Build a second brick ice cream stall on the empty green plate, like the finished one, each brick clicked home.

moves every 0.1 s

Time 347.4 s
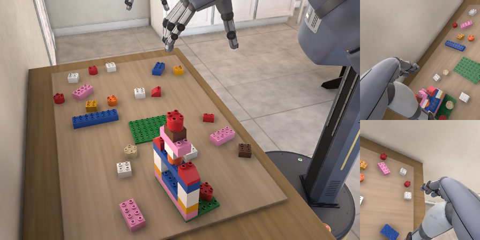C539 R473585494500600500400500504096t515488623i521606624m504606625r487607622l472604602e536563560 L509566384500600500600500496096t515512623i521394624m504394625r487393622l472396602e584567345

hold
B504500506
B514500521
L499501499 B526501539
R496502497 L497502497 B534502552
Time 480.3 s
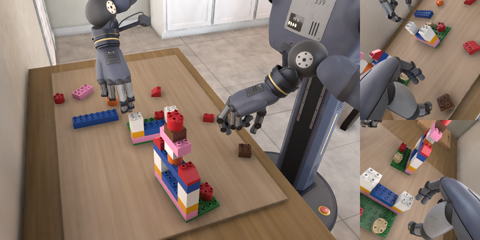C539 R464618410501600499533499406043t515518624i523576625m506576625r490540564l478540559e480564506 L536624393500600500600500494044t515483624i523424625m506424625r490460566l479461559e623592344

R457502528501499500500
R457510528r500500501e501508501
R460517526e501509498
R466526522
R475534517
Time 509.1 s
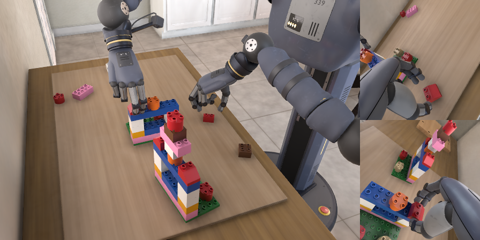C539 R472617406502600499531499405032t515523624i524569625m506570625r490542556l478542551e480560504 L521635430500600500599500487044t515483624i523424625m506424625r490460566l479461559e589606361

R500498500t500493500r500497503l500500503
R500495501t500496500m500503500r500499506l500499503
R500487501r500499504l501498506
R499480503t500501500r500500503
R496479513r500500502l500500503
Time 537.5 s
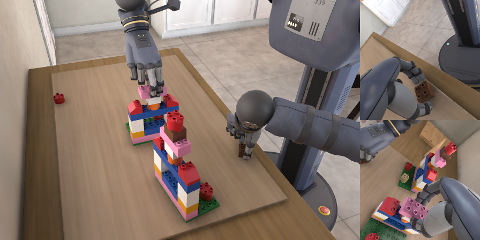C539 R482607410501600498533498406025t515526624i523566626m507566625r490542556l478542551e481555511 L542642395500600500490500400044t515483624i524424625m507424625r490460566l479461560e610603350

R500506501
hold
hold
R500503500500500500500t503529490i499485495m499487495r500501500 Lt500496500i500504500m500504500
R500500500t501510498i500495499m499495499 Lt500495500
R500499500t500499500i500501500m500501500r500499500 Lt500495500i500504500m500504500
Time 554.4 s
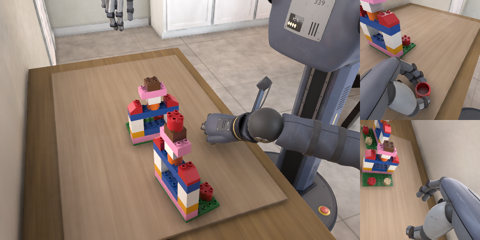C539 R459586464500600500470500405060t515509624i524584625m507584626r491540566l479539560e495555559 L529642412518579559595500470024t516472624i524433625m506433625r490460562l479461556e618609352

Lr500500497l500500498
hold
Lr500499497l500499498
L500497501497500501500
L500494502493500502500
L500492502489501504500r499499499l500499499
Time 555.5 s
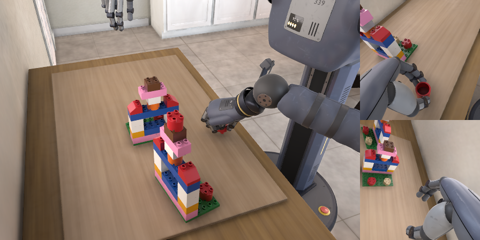C539 R459586464500600500470500405060t515509624i524584625m507584626r491540566l479539560e495555559 L528639413509596528595500469024t516472624i524433625m507433625r490458556l478458551e614603349

L498498503482501506500
L497498503482501506500
L497498503482501506500e484495502
L498500503483501506500
L498500503483501507500
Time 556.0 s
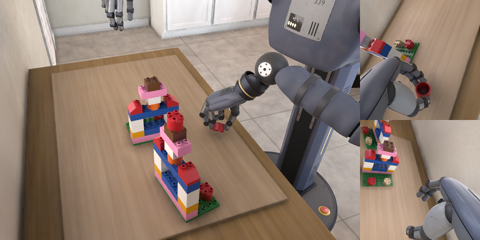C539 R459586464500600500470500405060t515509624i524584625m507584626r491540566l479539560e495555559 L526638413499600495595500468024t516472624i524433625m507433625r490458556l478458551e606601351

R500500500 L498500503482500507500
L498500503482500506500
L497501502483501506500
L497502502483501506500
L498503503482501507500
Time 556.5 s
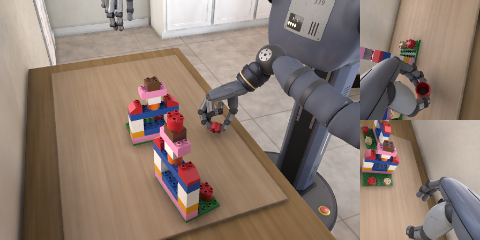C539 R459586464500600500470500405060t515509624i524584625m507584626r491540566l479539560e495555559 L525638413488593466594500467024t516472624i524433625m507433625r490458556l478458551e596602355

L499503503482501507500
L499504503483500506500
L499505502484500506500e483501511
L500505502485501506500
L500503501489501504500
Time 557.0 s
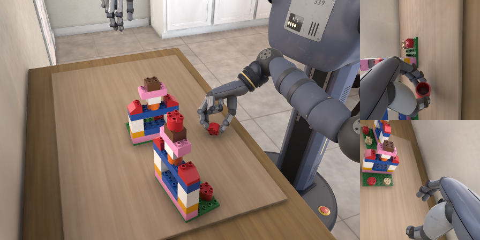C539 R459586464500600500470500405060t515509624i524584625m507584626r491540566l479539560e495555559 L523640413477574437594500466024t516472624i524433625m507433625r490458556l478458551e588603361

L500503501492500503500
L500503501494500502500
L501503501496500502500
L501502500496500501500
L500502500496500501500
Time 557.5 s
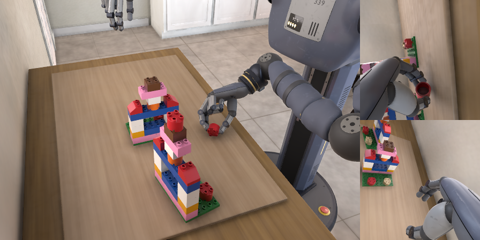C539 R459586464500600500470500405060t515509624i524584625m507584626r491540566l479539560e495555559 L523641414474566430594500465024t516472624i524433625m507433625r490458556l478458551e585605363

L500504501496500502500
L500505501497500502500
L500503500
hold
hold
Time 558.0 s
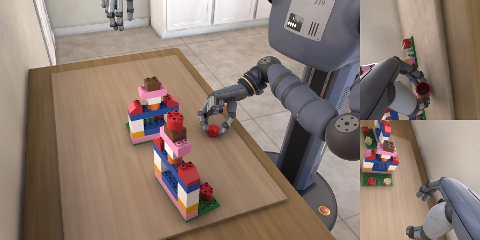C539 R459586464500600500470500405060t515509624i524584625m507584626r491540566l479539560e495555559 L523642414473562426594500465024t516472624i524433625m507433625r490458556l478458551e584605365

hold
Lt503473490i498514495m498515494r500499500
Lt501490498i499505499m499505499
L500500500t500501500i500499500m500499500r500501500
Lt500502500i500498500m501498500r500501500
Lt500503500i500497500m501497500
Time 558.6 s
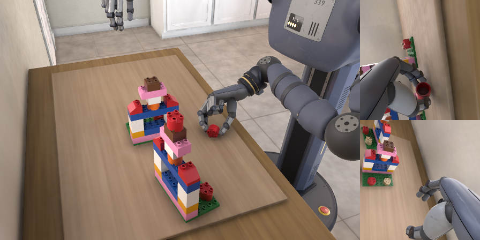C539 R459586464500600500470500405060t515509624i524584625m507584626r491540566l479539560e495555559 L523642414473562426594500465028t516475624i525431625m507432625r490458556l478458551e584605365

Lt500503500i500496500m501496500
L500499499503500498500t500509500i500492500m500491500r500500503l500502504
L500498499507500497500t500507500i500494500m499494500r500501503l500501503
L499498498511500496500i499497500r500501507l501502506
L499498498515500494500l501500503
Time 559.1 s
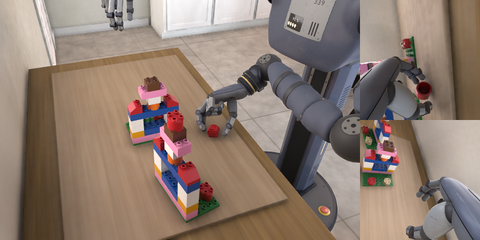C539 R459586464500600500470500405060t515509624i524584625m507584626r491540566l479539560e495555559 L523642414475568431594500466044t515482624i524424625m507424625r490459559l478459554e587605363

L499497497516500494500l500500503
L499497497517500494500r500500502l500500502e515493486
L499497497517500493500r500500502
L499497496517500493500r500500502
L499498496517500494500l500500501
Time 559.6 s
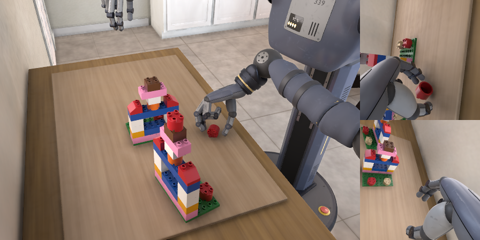C539 R459586464500600500470500405060t515509624i524584625m507584626r491540566l479539560e495555559 L523641413485589458594499466045t515483624i524424625m506424625r490459565l478460558e595602356

L499499496517500494500
L499499496517500494500
L498499497517500493500l501501501
L498500497517500493500
L498500496517500494500
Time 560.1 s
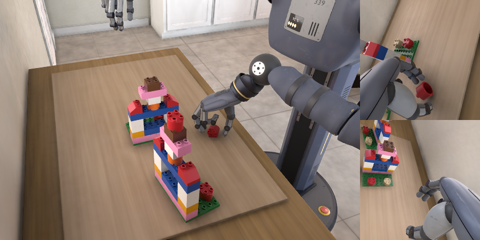C539 R459586464500600500470500405060t515509624i524584625m507584626r491540566l479539560e495555559 L523641412496599488594499465045t515483624i524424625m506424625r490459566l479461560e603601352

L499500496517500494500
L499500496517500494500
L499500496517500493500
L499501497517500493500e507498497
L499501497517500494500
